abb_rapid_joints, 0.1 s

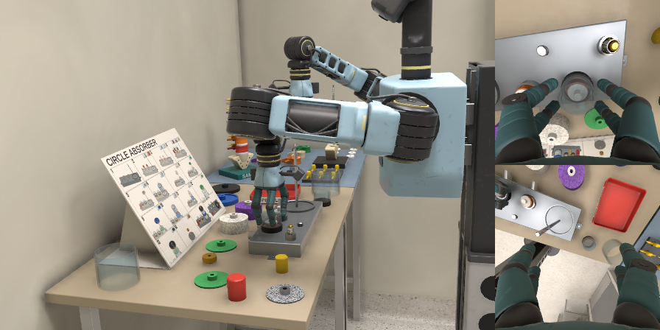R joints 85 74 -55 123 -75 115 -58, 363 -299 262, 1 0 -100, 34 -94 0, 112, tips 19 -66 131, 19 66 131, -19 66 131, -19 -66 131. L joints 100 10 -107 99 -83 74 167, 395 -32 75, 0 0 -100, 14 99 0, 52, tips 18 34 131, 19 -34 131, -19 -34 131, -19 34 131. Torso joints 701. Base. Camera 77 1169 506, 29 -93 -23, -96 -28 -5
T_ROB_R: MoveAbsJ [84.6,74.2,-55.2,122.6,-74.6,115.1,-58.4], vmax, fine, tool0;
T_ROB_R: g_MoveTo 111.7;
T_ROB_R: Set_thumb [18.6,-65.9,131.1];
T_ROB_R: Set_index [18.6,65.7,131.2];
T_ROB_R: Set_middle [-18.6,65.7,131.2];
T_ROB_R: Set_ring [-18.6,-65.7,131.2];
T_ROB_L: MoveAbsJ [99.7,10.5,-106.8,98.6,-82.6,73.9,167.4], vmax, fine, tool0;
T_ROB_L: g_MoveTo 52.5;
T_ROB_L: Set_thumb [18.4,34.5,131.0];
T_ROB_L: Set_index [18.6,-34.2,130.9];
T_ROB_L: Set_middle [-18.6,-34.3,131.0];
T_ROB_L: Set_ring [-18.6,33.8,131.0];
Set_torso [700.6];
Set_base [0.0,0.0,0.0];

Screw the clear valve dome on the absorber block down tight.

T_ROB_R: Set_thumb [18.6,-65.8,131.2];
T_ROB_L: MoveAbsJ [99.8,10.5,-106.8,98.6,-82.5,73.9,168.5], vmax, fine, tool0;
T_ROB_L: g_MoveTo 46.1;
T_ROB_L: Set_thumb [18.4,28.5,131.0];
T_ROB_L: Set_index [18.6,-28.2,130.9];
T_ROB_L: Set_middle [-18.6,-28.3,131.0];
T_ROB_L: Set_ring [-18.6,27.8,131.0];
Set_base [0.1,0.0,0.0];
